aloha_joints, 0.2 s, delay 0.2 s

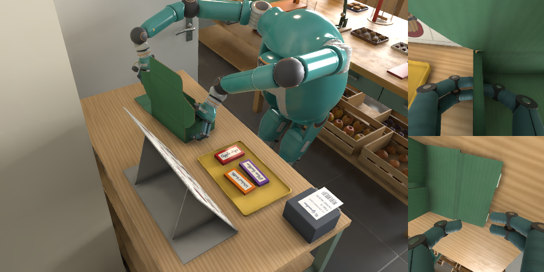R joints 99 58 -88 61 -63 83 -96, 583 -268 41, -13 21 -97, 43 -87 -24, 43, tips 0 -31 129, 12 30 131, -12 29 131. L joints 114 45 -109 105 -130 65 21, 588 103 21, 65 11 -75, 14 -99 -2, 5, tips 0 13 129, 12 -10 130, -12 -9 130. Torso joints 454. Base. Camera 1040 992 888, -38 -66 -65, -87 48 2
[1.983, 0.779, -1.906, 1.839, -2.265, 1.136, 0.364, 0.04, 0.000, 0.013, 0.129, 0.012, -0.010, 0.130, -0.012, -0.009, 0.130, 1.736, 1.012, -1.535, 1.057, -1.107, 1.444, -1.673, 0.34, 0.000, -0.031, 0.129, 0.012, 0.030, 0.131, -0.012, 0.029, 0.131, 0.454, 0.000, 0.000, 0.000]

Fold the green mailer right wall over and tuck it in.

[1.980, 0.776, -1.909, 1.842, -2.279, 1.140, 0.374, 0.00, 0.000, 0.008, 0.126, 0.012, -0.006, 0.128, -0.012, -0.005, 0.127, 1.733, 1.011, -1.536, 1.061, -1.111, 1.437, -1.668, 0.35, 0.000, -0.031, 0.129, 0.012, 0.030, 0.130, -0.012, 0.030, 0.131, 0.455, 0.000, 0.000, 0.000]
